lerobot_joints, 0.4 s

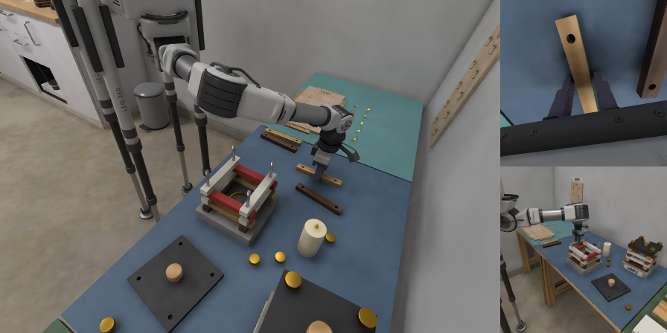R joints 15 97 -110 94 -84 69 58, 710 258 18, 0 1 -100, 31 -95 -1, 31. Torso joints 653. Base. Camera 985 -347 613, -52 51 -69, 66 75 6
{"j1.pos": 15.4, "j2.pos": 96.9, "j3.pos": -110.3, "j4.pos": 93.7, "j5.pos": -83.8, "j6.pos": 68.8, "j7.pos": 57.8, "grip.pos": 28, "t1.pos": 653.0, "forward.pos": 0.0, "left.pos": 0.0, "turn_left.pos": 0.0}

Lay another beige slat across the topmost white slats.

{"j1.pos": 15.5, "j2.pos": 96.9, "j3.pos": -110.3, "j4.pos": 93.8, "j5.pos": -83.8, "j6.pos": 68.8, "j7.pos": 58.3, "grip.pos": 12, "t1.pos": 653.0, "forward.pos": -0.2, "left.pos": 0.1, "turn_left.pos": 0.0}
